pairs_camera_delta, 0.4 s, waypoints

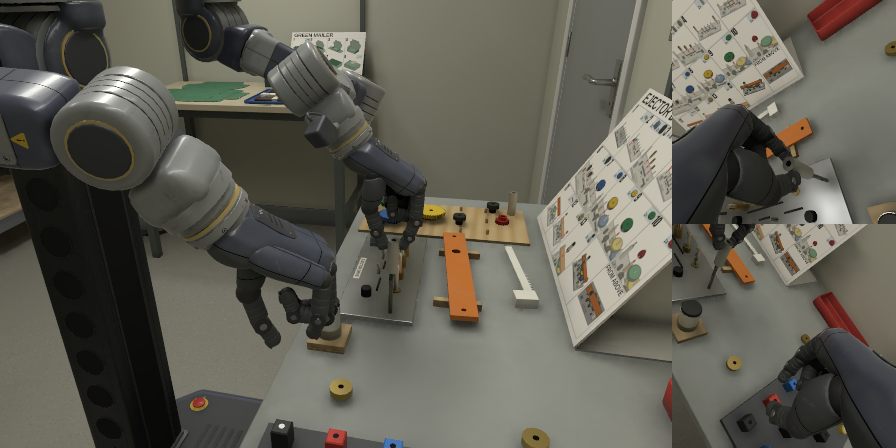R -41 100 474, 2 91 42, 96 -13 24, 12, tips 15 28 124, 15 67 126, 6 43 74, -10 41 66, -21 39 59. L 77 21 671, 1 91 42, -100 -2 7, 3, tips 16 -34 125, 16 -60 126, 6 -44 65, -10 -42 58, -21 -41 53. Base. Camera 426, -2 -91 -42

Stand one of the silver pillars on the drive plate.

R: position x=+0 y=+0 z=+0 grip=+1 thumb thumb_x=+0 thumb_y=+0 thumb_z=+0 index index_x=+0 index_y=+0 index_z=+0 middle middle_x=+0 middle_y=+0 middle_z=+0 ring ring_x=+0 ring_y=+0 ring_z=+0 little little_x=+0 little_y=+0 little_z=+0 | L: position x=+1 y=+6 z=+4 grip=-3 thumb thumb_x=+1 thumb_y=-6 thumb_z=-1 index index_x=+1 index_y=+6 index_z=-2 middle middle_x=+0 middle_y=-1 middle_z=+0 ring ring_x=+0 ring_y=+0 ring_z=-1 little little_x=+0 little_y=-1 little_z=+0 | base forward=+0 left=+0 turn_left=+0.0
